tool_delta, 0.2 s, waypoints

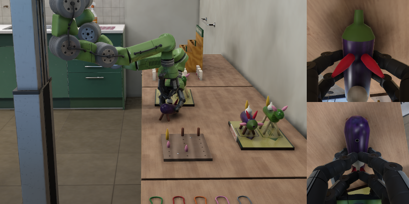R 74 534 1995, 6 99 15, -92 0 38, 0, tips 18 -6 147, 18 6 147, -18 7 147, -18 -5 147. L 83 607 2017, -16 91 -38, 92 0 -38, 39, tips 19 27 146, 18 -28 146, -18 -30 146, -18 29 146. Base. Camera 646, 0 27 96, 100 0 0

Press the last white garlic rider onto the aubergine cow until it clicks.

R505501512t500505498i500493497m500495498r500506497 L500500500500500500485t500476491i500534486m500534486r500465486 B500500500
